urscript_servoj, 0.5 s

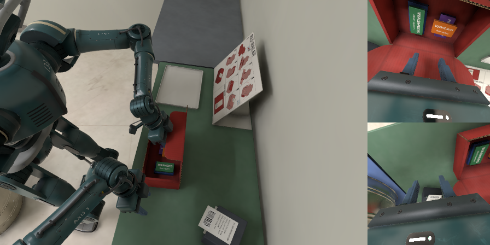R joints 90 57 -91 119 72 -80 62, 464 -226 146, 34 -1 -94, -2 100 -1, 50. L joints 95 17 -100 99 64 -78 87, 516 13 137, 48 0 -88, -1 100 0, 50. Torso joints 352. Base. Camera 549 -448 867, 1 61 -79, 99 10 8
servoj([1.5759, 1.0003, -1.5942, 2.0766, 1.2537, -1.3983, 1.0848]) # right
rq_move(139) # right
servoj([1.6543, 0.2998, -1.7513, 1.7252, 1.1244, -1.3534, 1.5203]) # left
rq_move(139) # left
set_torso([0.352])
set_base([0.000, 0.000, 0.0000])

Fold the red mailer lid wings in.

servoj([1.5753, 1.0010, -1.5941, 2.0766, 1.2540, -1.3975, 1.0846]) # right
servoj([1.6895, 0.2975, -1.6779, 1.6587, 1.2837, -1.4069, 1.4108]) # left
set_base([0.000, 0.000, -0.0001])
